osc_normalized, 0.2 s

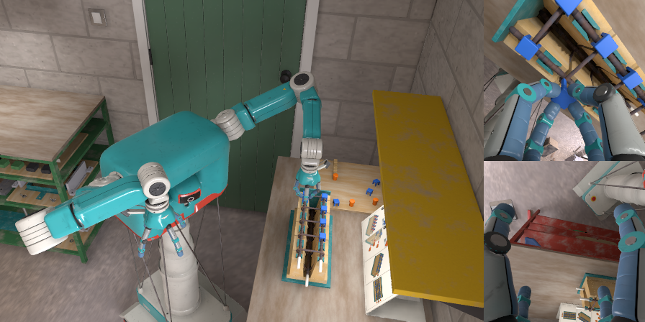R 323 -267 368, -1 1 -100, 0 100 1, 126, tips 0 -73 123, 72 0 123, 0 72 123, -72 0 123. L 404 312 193, 2 0 -100, 84 55 2, 16, tips 0 14 123, 15 0 123, 0 -16 123, -15 0 123. Base. Camera 1027 -715 1287, -53 58 -62, 73 69 1

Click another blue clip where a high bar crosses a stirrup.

[0.000, 0.000, 0.000, 0.000, 0.000, 0.000, -1.00, 0.000, 0.000, 0.000, 0.000, 0.000, 0.000, 0.000, 0.000, 0.000, 0.000, 0.000, 0.000, 0.009, -0.026, -0.042, 0.008, 0.031, 0.001, 0.97, 0.000, 0.000, 0.000, 0.000, 0.000, 0.000, 0.000, 0.000, 0.000, 0.000, 0.000, 0.000, 0.000, 0.000, 0.000]
